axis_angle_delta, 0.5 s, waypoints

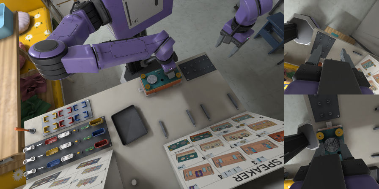R 387 -48 91, 4 20 -98, 98 -22 0, 50. L 466 198 141, 0 0 -100, 100 5 0, 63. Base. Camera 643 -291 685, -36 11 -93, 54 83 -11

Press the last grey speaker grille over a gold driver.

right position: 0.0 0.0 -0.6; gripper: 4.0
left position: 0.0 0.0 0.0
base: 0.0 0.0 0.0
